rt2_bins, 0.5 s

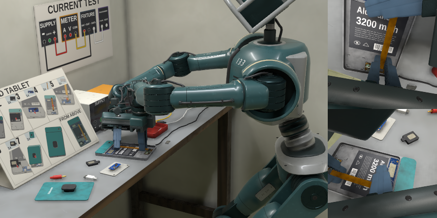R 540 24 21, -8 73 -68, 96 25 15, 0. L 449 14 17, 0 0 -100, -20 -98 0, 11. Base. Camera 195 1616 704, 10 -94 -32, -99 -10 -3

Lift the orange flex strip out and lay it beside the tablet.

0 128 128 128 128 128 128 255 128 128 136 128 128 128 255 128 128 128
